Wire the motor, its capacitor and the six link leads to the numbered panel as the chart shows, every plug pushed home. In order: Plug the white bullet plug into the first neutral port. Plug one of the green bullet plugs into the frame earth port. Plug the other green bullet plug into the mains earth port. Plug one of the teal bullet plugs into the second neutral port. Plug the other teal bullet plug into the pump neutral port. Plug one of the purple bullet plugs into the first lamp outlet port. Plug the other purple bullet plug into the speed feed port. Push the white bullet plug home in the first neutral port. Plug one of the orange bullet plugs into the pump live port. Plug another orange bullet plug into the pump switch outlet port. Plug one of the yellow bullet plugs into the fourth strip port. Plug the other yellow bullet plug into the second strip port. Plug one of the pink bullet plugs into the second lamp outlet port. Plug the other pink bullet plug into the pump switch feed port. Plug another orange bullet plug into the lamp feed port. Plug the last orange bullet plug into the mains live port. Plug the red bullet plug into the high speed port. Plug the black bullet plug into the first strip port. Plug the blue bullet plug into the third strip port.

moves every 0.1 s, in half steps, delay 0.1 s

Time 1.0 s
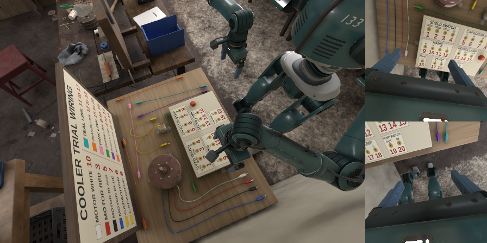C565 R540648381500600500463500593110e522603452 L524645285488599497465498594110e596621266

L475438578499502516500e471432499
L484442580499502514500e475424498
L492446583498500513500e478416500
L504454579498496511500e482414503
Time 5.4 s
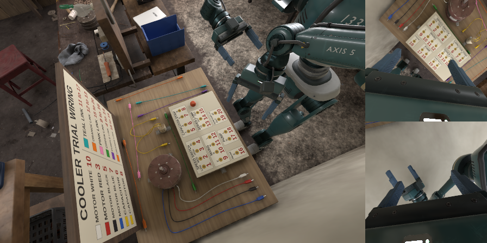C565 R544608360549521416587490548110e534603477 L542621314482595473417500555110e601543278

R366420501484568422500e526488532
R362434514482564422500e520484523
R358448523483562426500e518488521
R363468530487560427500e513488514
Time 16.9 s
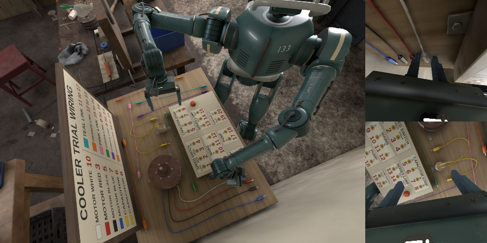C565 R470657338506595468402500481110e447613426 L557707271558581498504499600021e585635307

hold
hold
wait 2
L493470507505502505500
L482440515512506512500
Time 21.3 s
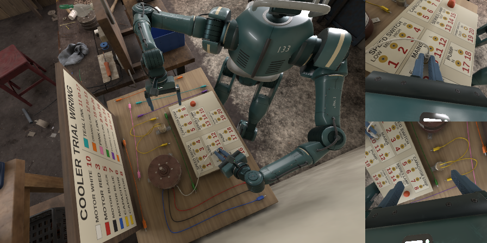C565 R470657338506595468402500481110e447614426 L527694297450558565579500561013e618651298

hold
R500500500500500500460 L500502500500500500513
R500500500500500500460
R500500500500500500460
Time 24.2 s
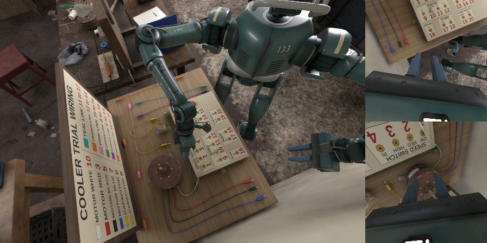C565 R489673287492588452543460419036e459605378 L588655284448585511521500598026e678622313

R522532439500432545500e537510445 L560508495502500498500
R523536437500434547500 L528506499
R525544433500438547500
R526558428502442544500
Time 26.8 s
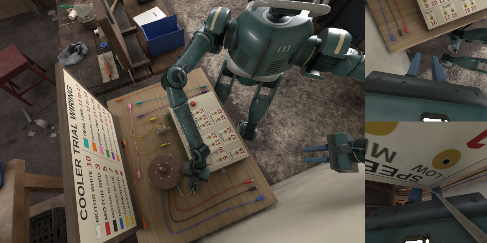C565 R497708258486582444597500476014e482627350 L599656283449585511521500598026e686623320

hold
hold
hold
R496466503501502496500
R496428503501506492500
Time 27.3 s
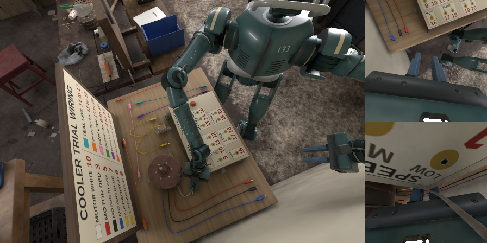C565 R497708258486582445597500475012e482627350 L599656283449585511521500598026e686623320

R500398502497510484500
R502392500498516478500
R502386500499520470500
R504388501498522466500
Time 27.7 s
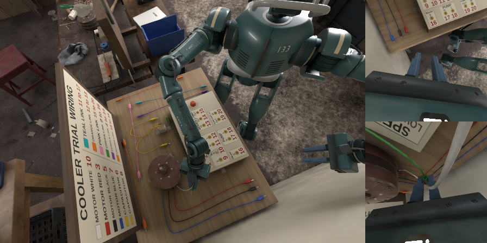C565 R496686258491583445593487466012e477618354 L598656283449585511521500598026e686623320

R504380499497526462500e485458521
R508374497497528460500e491456520
R519352495495528458500e495456519
R525326492490530453500e497452519
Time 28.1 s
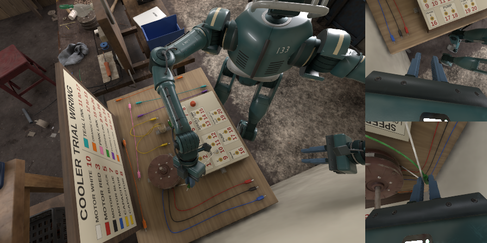C565 R493670260502587451576467444013e473612359 L598657283449585512521499598026e686623320

R533292494485532450500e500442520
R510488508494492511500e500498500 B500500500
R509488503
hold
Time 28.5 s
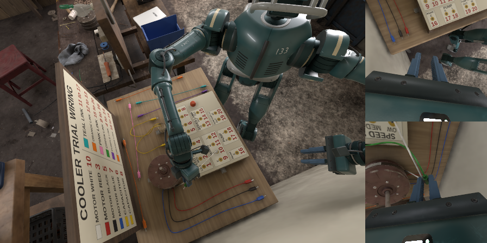C565 R493671261505589455569465437013e473612359 L598656283449585512521499598026e686624320

hold
hold
R510474498
hold
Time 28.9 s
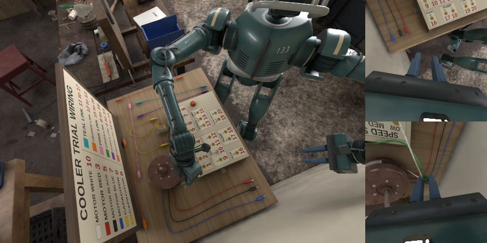C565 R492670262504589455570465437013e473612359 L598656283449585512521499598026e686624320

R508476497
R508478497
R506480497
R506482497
R506484497
hold
R504486497
hold
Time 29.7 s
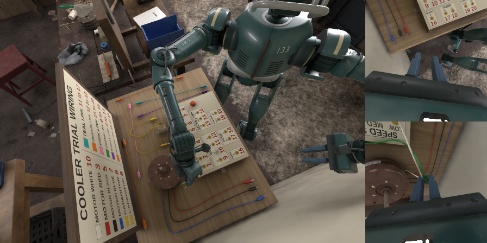C565 R492671261504589454570464438013e472613359 L598656283449585511521500598026e686624320

hold
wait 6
R511512492495486515500
R517540483489470530500
R519564480487462541500
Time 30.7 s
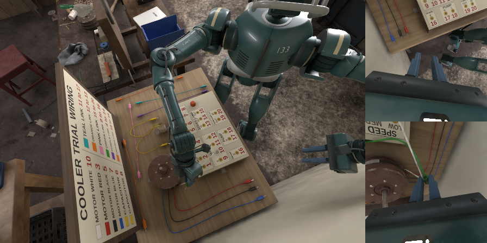C565 R493671260503588452574466442013e473613358 L598656283449585511521500598026e686624320

R517580481489462543500e524520475
R513588483493468538500e528526473
R508594490497474531500e524536477
R501588496500482524500
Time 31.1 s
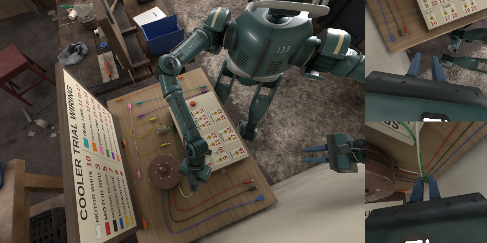C565 R497687256492583444593487467013e478618353 L598656283449585511521500598026e686624320

R498572498501490518500
R498554500
R498538500
R498524498500500500500
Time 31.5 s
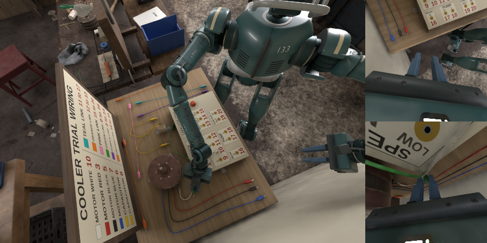C565 R498703256486581444597500476013e482626350 L598656283449585511521500598026e686624320

R497512496
R495506497
hold
hold
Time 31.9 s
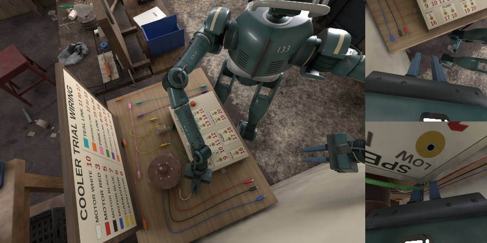C565 R498706256486582444597500476012e483628349 L598656283449585511521500598026e686624320

hold
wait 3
R500500500
hold
R498502498
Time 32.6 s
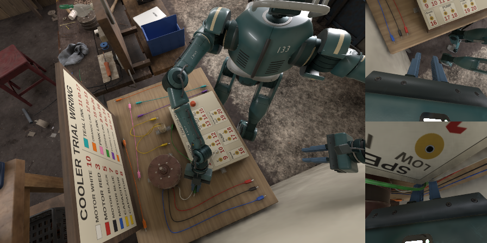C565 R499706256486581444597500476013e482628349 L598656283449585511521500598026e686624320

hold
hold
R498500498500500500514
hold
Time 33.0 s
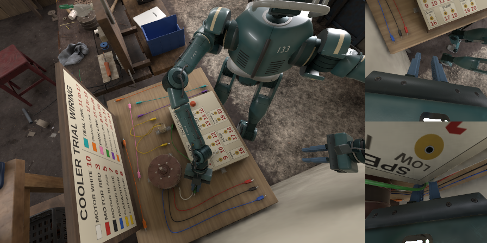C565 R499706256486581444597500476013e483628349 L598656283449585511521500598026e686624320

R498500498
hold
R500498500
R499486504
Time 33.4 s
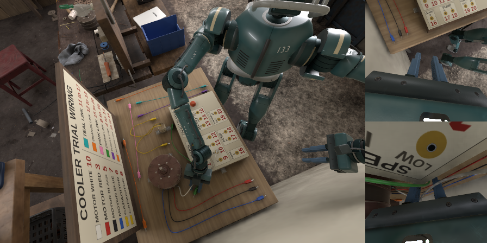C565 R498706256486581444597500476027e483628349 L598656283449585511521500598026e686624320

R499468508
R500456512
R502452514
R502454514
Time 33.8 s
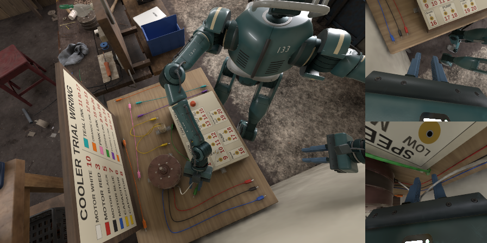C565 R498699258486581443597500476027e480624351 L598656283449585511521500598026e686624320

R502460512
R501476508
R500492502
hold
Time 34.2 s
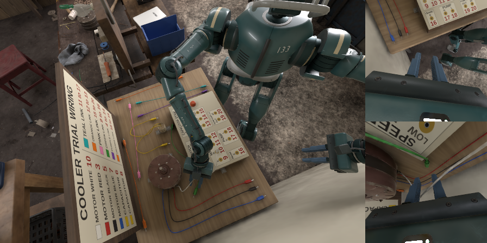C565 R499692260486581443597500476027e478619353 L598656283449585511521500598026e686624320

hold
hold
hold
hold
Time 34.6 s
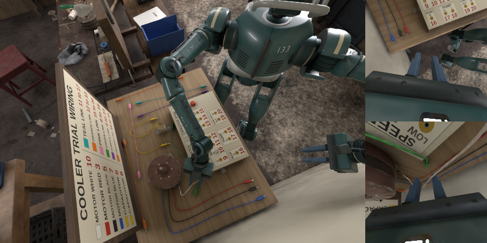C565 R499692260486581443597500476027e478619353 L598656283449585511521500598026e686624320

R500486502500500500509
R499470504
R499460504e495472509
R499460504e497470509
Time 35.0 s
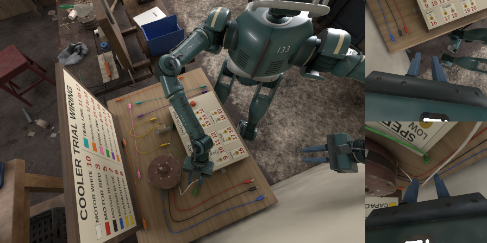C565 R499688260486581443597500476036e477617354 L598656283449585511521500598026e686624320

R499462504
R499468504
R498480502
hold
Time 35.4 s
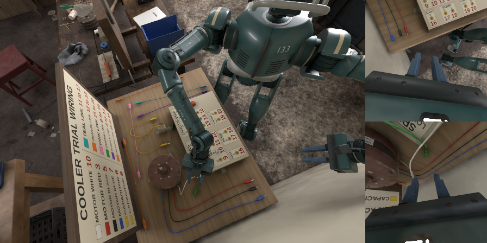C565 R498680261486581443597500476036e476612356 L598656283449585511521500598026e686624320

hold
hold
R500466510500500500489
R499436527502498502500
R496444560514488501500
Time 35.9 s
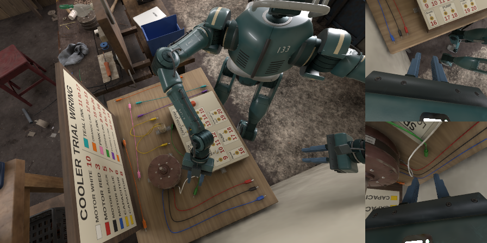C565 R498678262486581444597500476030e475610357 L598656283449585511521500598026e686624320

R493482589531476501500
R491524589542464497500e467500534
R495556574546458494500
R497574551536466496500
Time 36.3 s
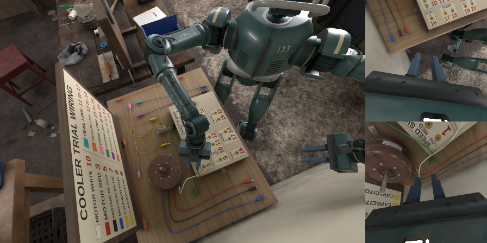C565 R497672277494590458600503492025e468605366 L598656284449585511521500598026e686624320

R499572527520482496500
R500544510
R500516502502498500500
hold
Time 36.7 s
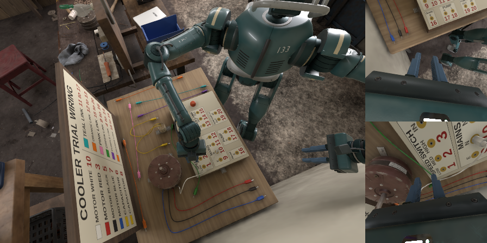C565 R496686285502597474600500509025e466613365 L598656283449585511521500598026e686624320

hold
R503516493500490500500
R505534485500478500500e508520486
R507544481500472500500e509528484
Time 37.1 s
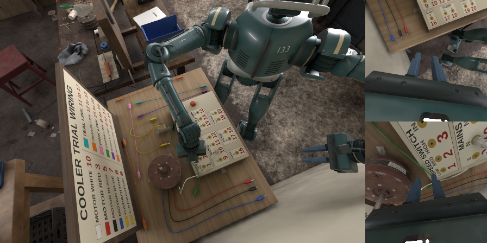C565 R497687284503597474599500513025e467614364 L598656283449585511521500598026e686624320

R505542483500472500500e509530484
R502532489
R501522496500494500500
R500516500
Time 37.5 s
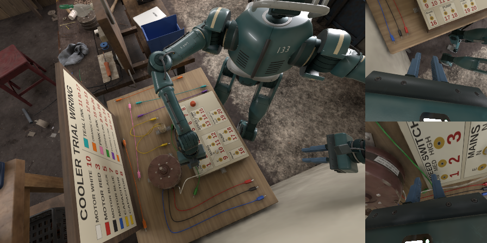C565 R498696281507597475595500530025e469619361 L598656283449585511521500598026e686624320

R500510500
hold
hold
R500504500500500500475
hold
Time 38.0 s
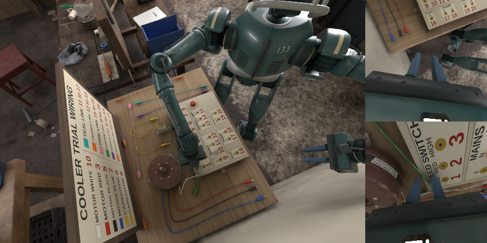C565 R498697281508597476595500531024e469621360 L598656283449585511521500598026e686624320

hold
hold
hold
hold
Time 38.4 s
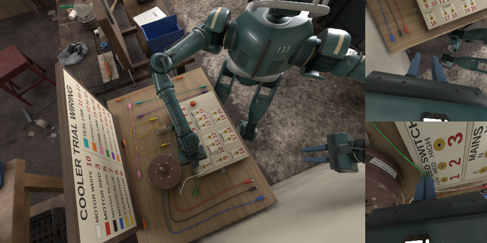C565 R498697281508597476595500531001e469621360 L598656283449585511521500598026e686624320

hold
hold
R484500513
R473496529500502500500
R467492544500508500500
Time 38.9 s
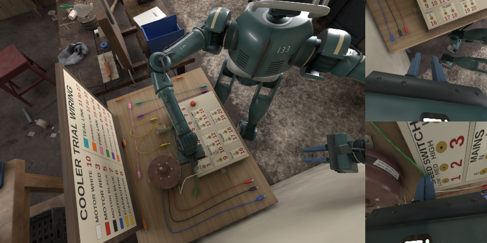C565 R496697283508597476595500531001e468621361 L598656283449585511521500598026e686624320

R468486550498514500500
R468486559500520500500e465474553
R471486568500528500500e467474555
R481486576500532500500e470474558
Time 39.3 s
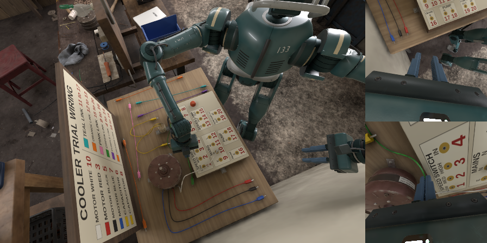C565 R489695295505596474598500519001e460617371 L598656283449585511521500598026e686624320

R492488583502534500500
R511490585502538500500
R524494577500536500500
R519496547500522500500
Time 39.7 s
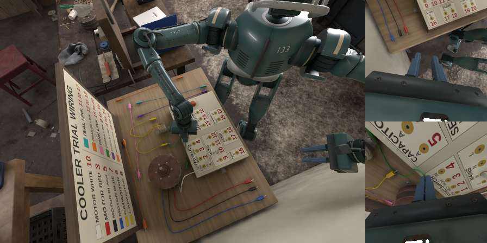C565 R490692312498596473600500492001e454612384 L598656283449585511521500598026e686624320

R507500517
hold
hold
R505500505502502500500
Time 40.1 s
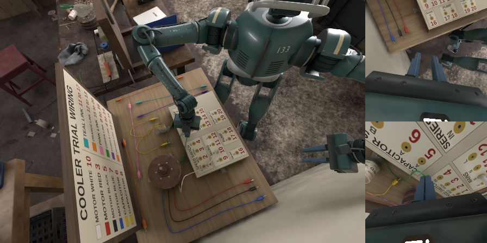C565 R491692316496596474599500486001e453611387 L598656283449585511521500598026e686624320

R526500530502516500500
R550502552500530502500e506486491
R565504559500536502500e514486475
R570506553500536500500e520492462
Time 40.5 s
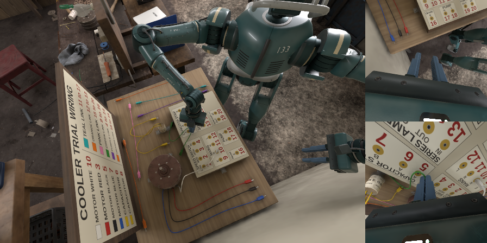C565 R498692324492597475596500471001e453610386 L598656283449585511521500598026e686624320

R569510545500534500500e522498453
R568514541500532500500e531500444
R561514532500530500500
R556516527500526500500
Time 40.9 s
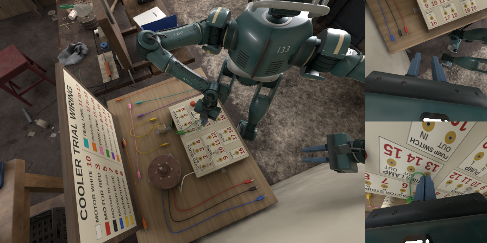C565 R513694334486596477586500449001e459609376 L598656283449585511521500598026e686624320

R548518520500522500500
R539518515500518498500
R522512508500512498500
hold
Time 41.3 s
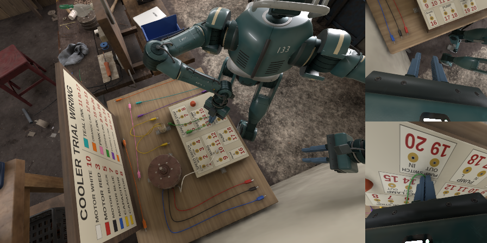C565 R522697337483596479577500436001e466611366 L598656283449585511521500598026e686624320

hold
hold
hold
hold
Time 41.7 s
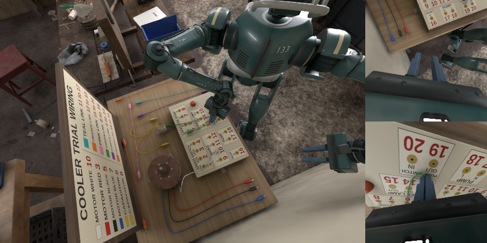C565 R522697337482596479576500435001e467611365 L598656283449585511521500598026e686624320

R500500500500500500500
hold
hold
hold
hold
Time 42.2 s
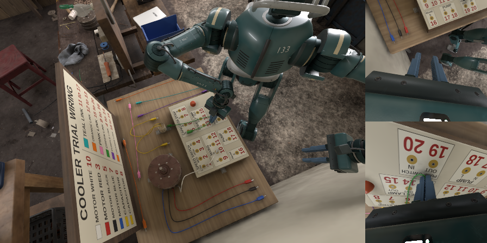C565 R522697337482596479576500435001e467611365 L598656283449585511521500598026e686624320

R500500500500500500524
hold
hold
hold
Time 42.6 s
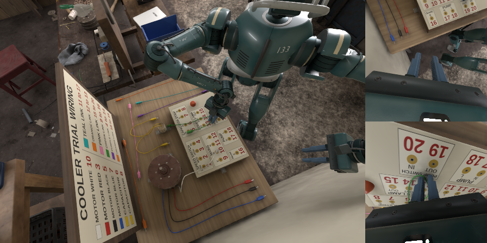C565 R522697337482596479576500435013e467611365 L598656283449585511521500598026e686624320

hold
hold
R500494500
R496466501500504502500
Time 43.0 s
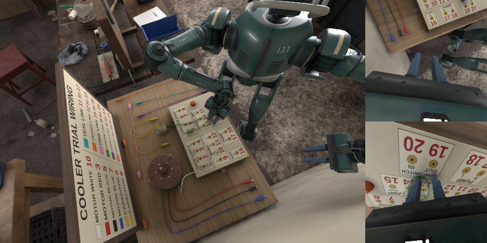C565 R522697337482596479576500435025e467611365 L598656283449585511521500598026e686624320

R490438500496512511500
R465436486486528527500
R438450468475542541500
R419466456468548546500
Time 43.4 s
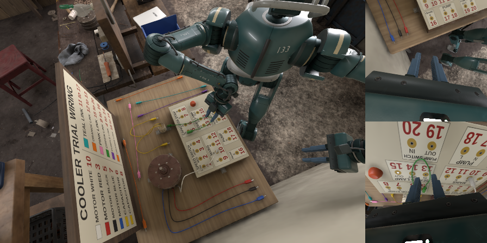C565 R517685335466591476565504424025e469604365 L598656283449585511521500598026e686624320

R419482454465542545500
R432512461475528531500
R453538474486512515500
R473532486495504505500
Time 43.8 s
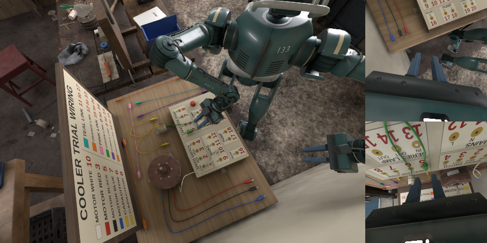C565 R501685326437573472542501409025e476602360 L598656283449585511521500598026e686624320

hold
hold
hold
R487518494500508500500
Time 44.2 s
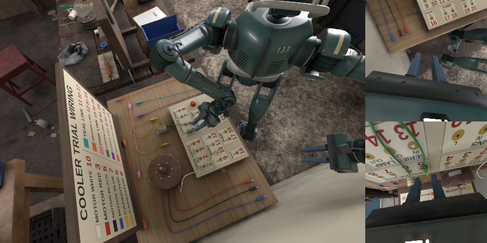C565 R499687325436572472541501409025e476605359 L598656283449585511521500598026e686624320

R474534488498516500500e501518492
R474538490498514500500
R484530493
R491522497
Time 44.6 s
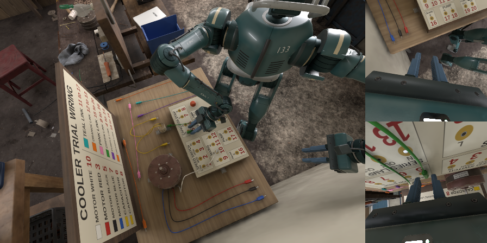C565 R495694323434571477533500406025e476608357 L598656283449585511521500598026e686624320

R493514497
R496508499
hold
hold
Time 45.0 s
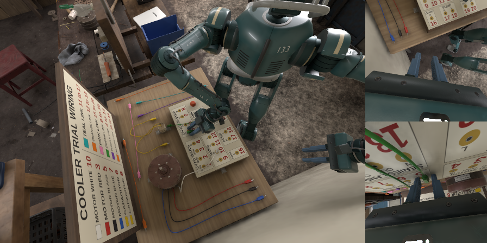C565 R494696323434571477533500406025e475611357 L598656283449585511521500598026e686624320

R498504500502500500475
hold
hold
R499504504500500500500
hold
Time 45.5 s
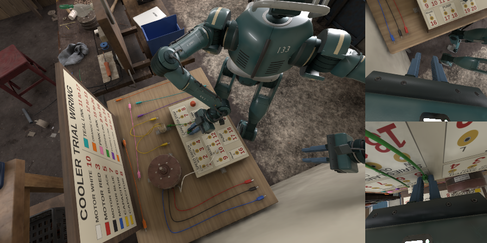C565 R494696322434571477533500406013e476611357 L598656283449585511521500598026e686624320

R498504502
hold
hold
R498466502
R498428502
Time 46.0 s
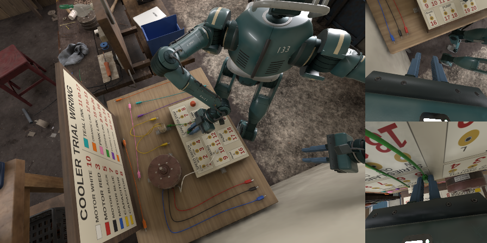C565 R494696323434571476533500406012e476611357 L598656283449585511521500598026e686624320

R500402500495502495500
R502394500490506492500
R500388500487510486500e477438563
R500386500485510482500e476442569
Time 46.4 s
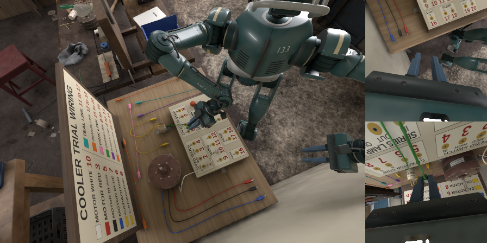C565 R494677323436573475532495405012e471599365 L598656283449585511521500598026e686624320

R502384500480512479500e474454574
R502384500480514477500e476464571
R502386500479516475500e481472566
R502384500477518474500e485476564
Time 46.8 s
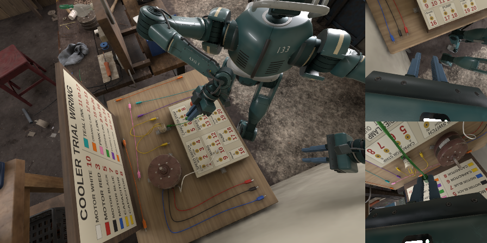C565 R494652323445578470521478405012e466589381 L598656283449585511521500598026e686624320

R502384500477520472500e488480557
R502386500478520469500e493482550
R504384499478520467500e496484543
R504384501478520465500e500484536
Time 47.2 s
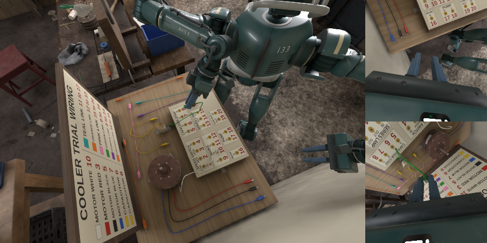C565 R494627323458583464501460408012e463584394 L598656283449585511521500598026e686624320

R507384503477522463500e503482530
R509388505480522465500e508482521
R514402508482520469500e511482516
R519426513487518472500e511484514
